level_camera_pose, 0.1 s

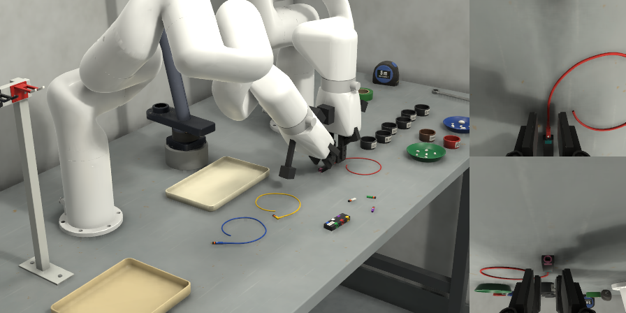R 182 719 1593, 43 77 47, -74 0 67, 28. L 218 723 1635, 0 100 0, 74 0 -67, 20. Camera 758, -1 41 91, 100 2 0
R545680648543577547426500567028 L554681659500600500574500433020

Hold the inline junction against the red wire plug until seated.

R543673646539581544425500567028 L556674660500600500574500433020
